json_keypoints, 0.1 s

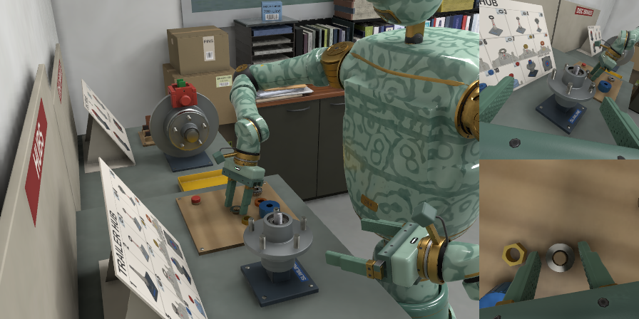R 405 -228 20, 30 9 -95, 30 -96 1, 48. L 417 253 203, 39 -90 -18, -92 -40 0, 110. Base. Camera 862 765 664, -39 -82 -42, -90 44 -4
{"right": {"points": [369.1, -238.7, 134.1, 395.1, -195.5, 20.0, 415.3, -260.8, 20.4]}, "left": {"points": [370.3, 361.5, 224.9, 357.2, 227.4, 203.2, 476.6, 278.8, 203.0]}, "base": [0.0, 0.0, 0.000]}

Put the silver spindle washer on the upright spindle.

{"right": {"points": [369.4, -238.7, 134.7, 395.9, -197.0, 20.6, 415.2, -259.4, 20.9]}, "left": {"points": [370.4, 361.7, 224.8, 357.3, 227.6, 203.1, 476.7, 279.0, 202.9]}}
